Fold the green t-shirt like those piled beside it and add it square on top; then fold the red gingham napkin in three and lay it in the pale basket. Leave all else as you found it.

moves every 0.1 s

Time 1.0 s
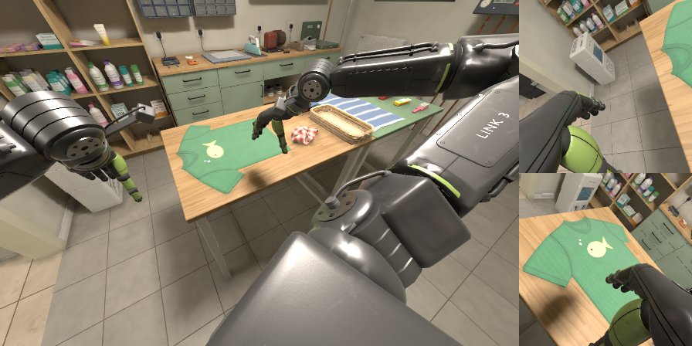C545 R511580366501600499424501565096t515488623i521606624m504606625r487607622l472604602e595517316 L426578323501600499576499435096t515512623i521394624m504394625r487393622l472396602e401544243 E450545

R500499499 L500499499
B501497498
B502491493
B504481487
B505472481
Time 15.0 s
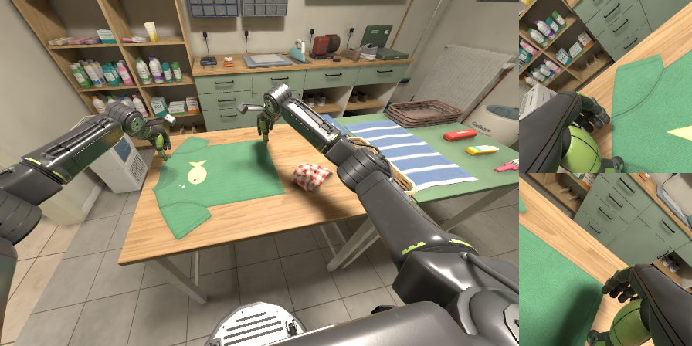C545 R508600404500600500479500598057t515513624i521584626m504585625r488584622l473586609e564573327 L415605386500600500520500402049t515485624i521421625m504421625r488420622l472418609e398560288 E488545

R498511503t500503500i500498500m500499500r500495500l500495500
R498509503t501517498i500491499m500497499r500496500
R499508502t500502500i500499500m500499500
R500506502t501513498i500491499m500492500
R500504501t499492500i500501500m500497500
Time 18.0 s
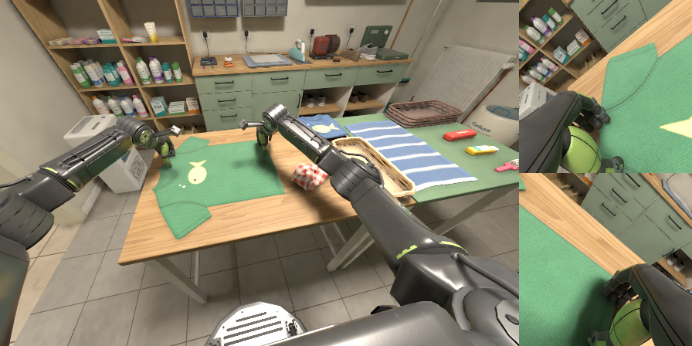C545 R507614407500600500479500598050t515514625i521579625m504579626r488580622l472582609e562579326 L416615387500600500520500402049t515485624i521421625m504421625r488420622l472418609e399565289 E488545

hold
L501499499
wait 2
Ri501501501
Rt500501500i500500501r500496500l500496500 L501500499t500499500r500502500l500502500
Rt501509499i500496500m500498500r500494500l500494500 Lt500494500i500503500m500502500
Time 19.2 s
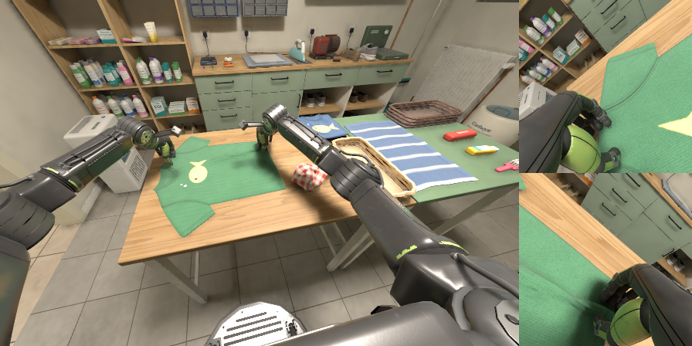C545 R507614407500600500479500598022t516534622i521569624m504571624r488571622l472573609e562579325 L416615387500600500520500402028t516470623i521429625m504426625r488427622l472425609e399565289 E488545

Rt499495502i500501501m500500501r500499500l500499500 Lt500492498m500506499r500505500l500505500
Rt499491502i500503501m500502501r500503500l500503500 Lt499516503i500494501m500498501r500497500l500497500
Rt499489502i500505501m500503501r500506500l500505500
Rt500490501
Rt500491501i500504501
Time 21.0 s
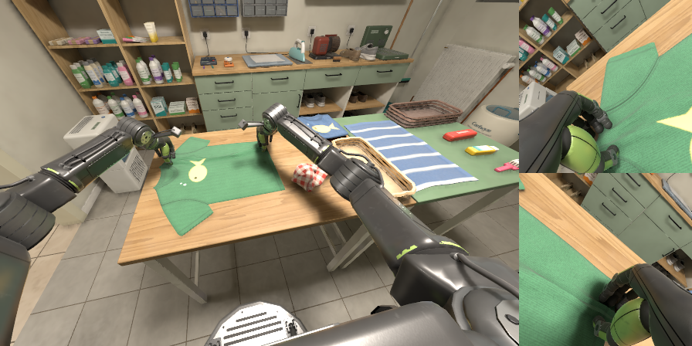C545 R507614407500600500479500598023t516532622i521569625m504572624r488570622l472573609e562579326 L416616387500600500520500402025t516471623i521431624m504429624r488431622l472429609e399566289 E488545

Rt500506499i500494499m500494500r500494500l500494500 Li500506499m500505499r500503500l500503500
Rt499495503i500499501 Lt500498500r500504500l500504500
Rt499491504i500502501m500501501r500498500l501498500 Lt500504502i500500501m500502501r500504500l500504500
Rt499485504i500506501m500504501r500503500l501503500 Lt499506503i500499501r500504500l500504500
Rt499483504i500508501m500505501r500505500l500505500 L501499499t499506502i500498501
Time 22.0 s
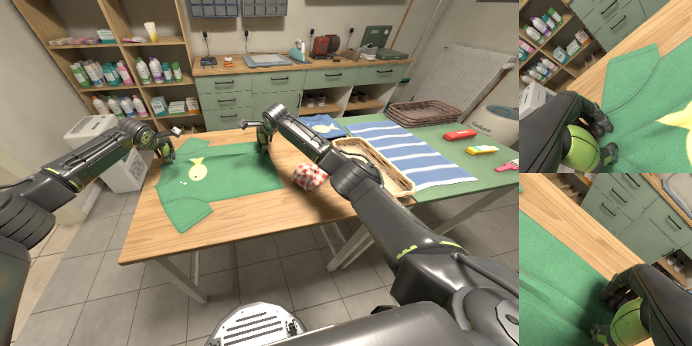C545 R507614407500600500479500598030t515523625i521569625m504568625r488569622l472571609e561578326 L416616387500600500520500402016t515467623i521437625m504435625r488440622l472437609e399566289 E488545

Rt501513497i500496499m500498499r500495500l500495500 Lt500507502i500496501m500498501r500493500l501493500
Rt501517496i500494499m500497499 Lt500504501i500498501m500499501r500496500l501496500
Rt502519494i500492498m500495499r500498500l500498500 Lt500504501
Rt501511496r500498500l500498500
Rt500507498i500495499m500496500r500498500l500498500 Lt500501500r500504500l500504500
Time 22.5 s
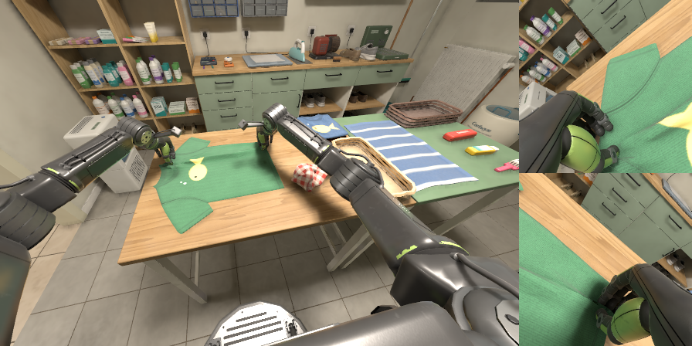C545 R507614407500600500479500598003t517544620i521561624m504564624r488564622l472566609e561579326 L416616387500600500520500402021t515471624i521435625m504434625r488434622l473432609e399566289 E488545

Rr500498500l500498500 Lt500494499i500502500m500502500r500506500l500506500
Rt500501501i500498500r500498500l500498500 Lt501489497i500505499m500503499
Rt499498502i500499500r500497500l500497500 Lt501485496i500507498m500504499
Rt499497502 Lt501486496i500508498m500504499l500502500
Rt499496502i500500501r500497500l500497500 Lt501488496i500507498m500504499r500501500
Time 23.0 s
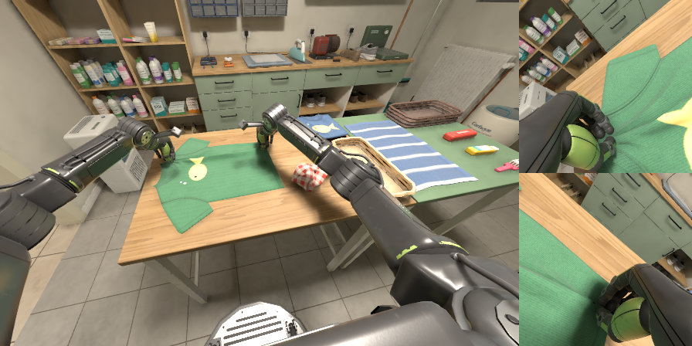C545 R507614407500600500479500598002t516543621i521560624m504561624r488560622l472562609e562579325 L416616387500600500520500402004t516459621i521441624m504437625r488440622l473438609e399566289 E488545

R501499499t500498500m500499500 Lt501489496i500507498m500505499r500502500l500502500
Rt500503499i500497500m500498500 Lr500503500l500502500
Rt501507498i500495499m500497500r500499500l501499500 Lt501491496i499508498m500504499r500503500l500502500
Rt502516493i499490496m500494498 Lt503484492i499512496m501506498r500503500l500503500
Rt503524488i499486494m500492497r500498500l500498500 Lt503483491i499513495m501506498
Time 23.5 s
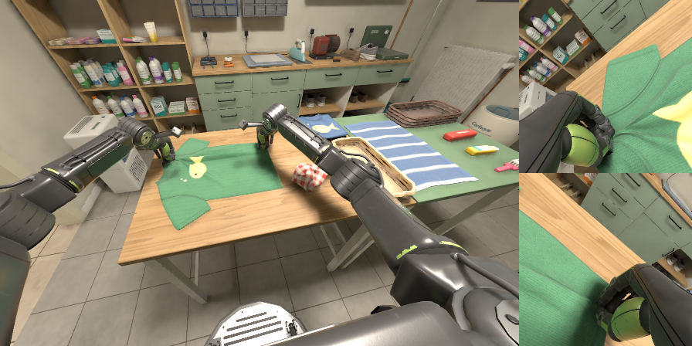C545 R507614407500600500479500598000t516544621i521559625m504558624r488557622l473559609e562579326 L416616387500600500520500402000t515450619i521444624m504444623r488443622l473441609e399566289 E488545

Rt503524487i499485494 Lt504483491i499514494m500506498r500502500l500502500
Rm501494498 Lt504483491i499515494r500502500l500502500
Rt503524487i499484494m501494498r500499500l500499500 Li499516494m500505498r500502500l500502500
Ri499483493m501493497r500499500l500499500 Lt504484491m501505498r500502500l500502500
Rt503525487m500493497r500498500l500499500 Lt504483491l500502500
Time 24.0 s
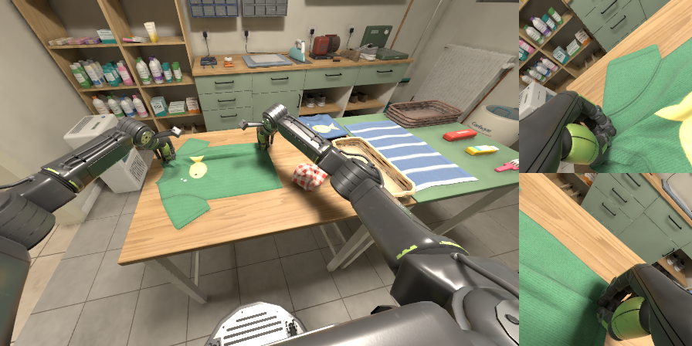C545 R507614407500600500479500598000t516545621i520560625m505556624r488555622l472557609e562579326 L416616387500600500520500402000t515448618i523445625m504446623r488447622l472445609e399566289 E488545

Lt500510506i498503501m500501502r500505500l500506500
Rl500499500 Lt500509506r500505500
Ri500482493 Lt500506504i498505500m499502501r500505500
Rm501492497 Lt500500502i499507499m500504501
Li500508498m500505500
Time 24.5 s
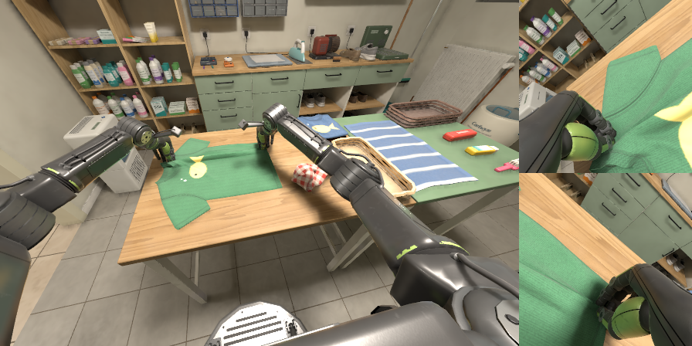C545 R507614407500600500479500598000t516546621i523559625m504557624r488554622l472556609e561579326 L416615387501600500520500402000t514455625i521447627m504449626r488453622l472451609e399566289 E488545

Ri498482493l501499500 Lm500506500
Rr500499500 Lt502485494i498513495m500506497
Lt504471487i497519492m501509495
Rt504525487 Lt505462481i497523489m502511494
Lt506464481
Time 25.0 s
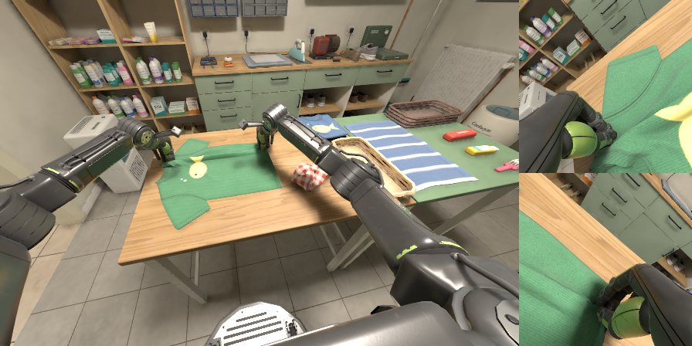C545 R507614407500600500479500598000t516546622i523559625m505557624r488553622l473555609e562579326 L416616387500600500520500402000t512451624i521449626m502452625r488453622l472451609e399566289 E488545

Rt504525486m500491496
R500498499i497482492l500499500 L500498499
R500496500 L500496499
R500493500t504525486 L500493499
R501491499i499481492 L500490499m503510494
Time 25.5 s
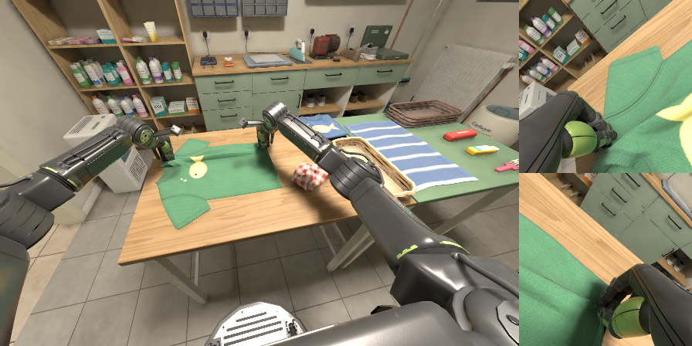C545 R507613407500600500479500598000t515547622i521559625m504556624r488553622l473554609e561578326 L416614387500600500520500402000t512450623i521450626m502452626r488453622l472451609e399565289 E488545

R501489499 L501488500
R501489499 L501488500
R500489500 L501488500
R500489500r500499500 L500488500t503506501i499500500m502498500r500496500l500497500
R500488500 L500488500
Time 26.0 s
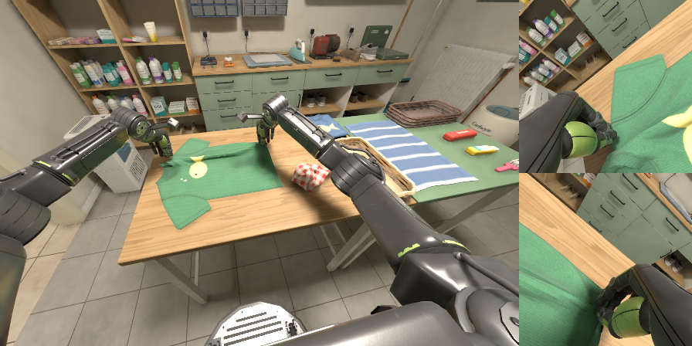C545 R507607407500600500479500598000t515547622i523558625m504556625r488552622l473554609e561576326 L416608388500600500520500402000t513453624i521448626m503451626r488451622l472449609e399563289 E488545

R501488499 L500488499t502506500i500501500m501498500l500497500
R501490499 L501488499
R501491499 L501489499t500500499i501503499
R500492500 L501492500
R500494500 L500494500m500501500
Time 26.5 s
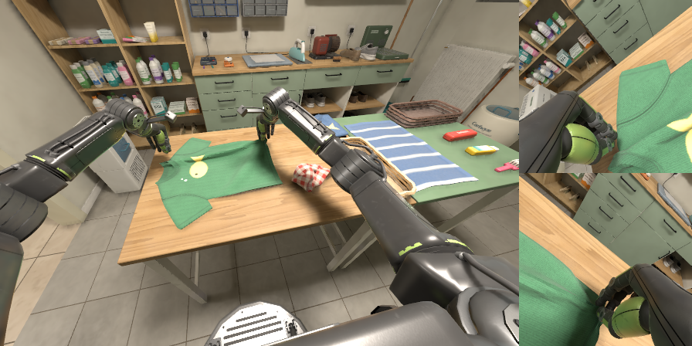C545 R507603408500600500479500598000t515547622i523558625m504556625r488552622l473554609e561573327 L416603388500600500520500402000t513457624i522451625m503449626r488449622l472447609e400560290 E488545

R501496499500501500500
Li500499500
Lt501498499
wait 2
Lm501501499
Lt501497499
hold
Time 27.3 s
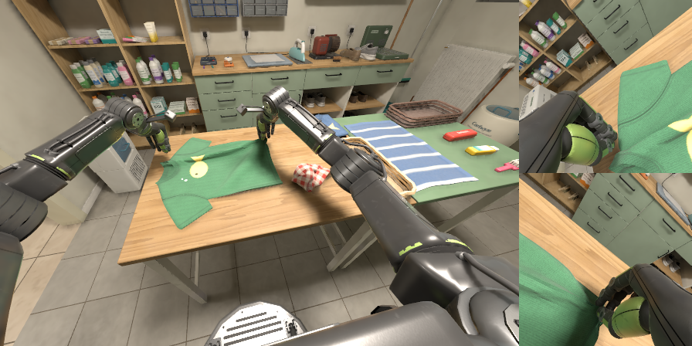C545 R507602408500600500480500598000t515547622i523558625m504556625r488552622l473554609e561573327 L416603388500600500520500402000t513458623i522451625m504450625r488449622l472447609e400560290 E488545

hold
R500499499 L501498499t501498499i501497501m500500499r500499500l500499500
L502498499t500501500i501493502m500499500r500498500l500498500
L503498499t500510500i501490501m500492501r500493500l500493500
L504499499t500507501i501492501m500495501r500497500l500497500
L504499499t500513501i500488500m500488500r500493499l500489500
L504499499t501503500i499495499m500496499r500496500l500496500
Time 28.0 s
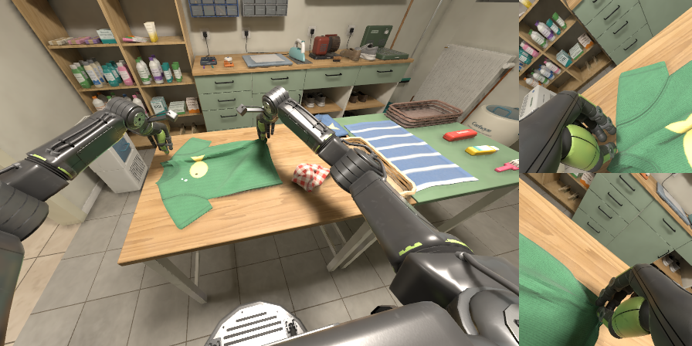C545 R507602408500600500480500598000t515547622i523558625m504556625r488552622l473554609e560573327 L417603388500600500520500402010t513467624i523440627m504442626r488444621l472440610e400560290 E488545

L504499499t501510500i499490499m500489499r500490500l501491500
L504499500t501501500i499498499m500498500r500495500l500498500
L504500500t501510500i499490500m500490500r500490500l500489500
L504500499t500502500i499498500m500498500r500496500l500496500
L504499499t501509500i499491500m500490500r500489500l500489500
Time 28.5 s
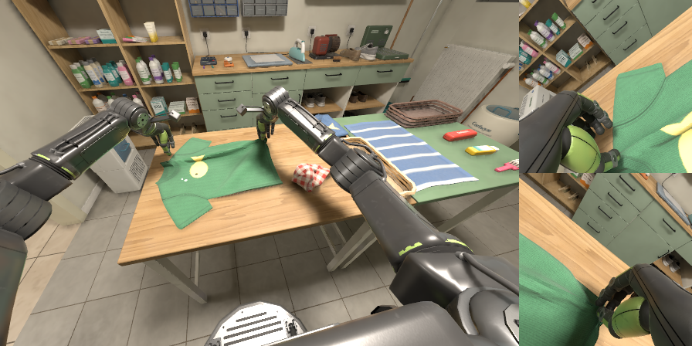C545 R507602408500600500480500598000t515547622i523558625m504556625r488552622l473554609e560573327 L419603388500600500520500402031t514476624i521430626m504431625r488431621l472428610e401560290 E488545

L503499499t501501500i500499499m500498500r500497500l500498500
L503499499t500508500i500492500m500491500r500491500l500491499
L503500499t500502500i500499500m500498500r500498500l500498499
L503500500t500508500i500493500m500492500r500492500l500493500
L502500500t500502500i500499500m500499500r500498500l500499500
